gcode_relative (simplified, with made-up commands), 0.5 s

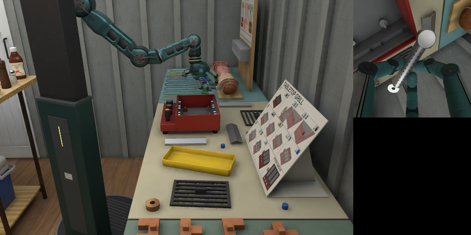R 366 -517 163, 47 -42 -78, 72 -32 61, 18, tips 0 -24 152, 12 7 149, -12 7 149. Base. Camera -1050 -1041 627, 82 42 -39, 45 -89 -3

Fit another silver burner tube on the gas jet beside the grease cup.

G91 G1 X-6.6 Y24.2 Z-1.9 A9.1 B14.6 C31.0 S3.0
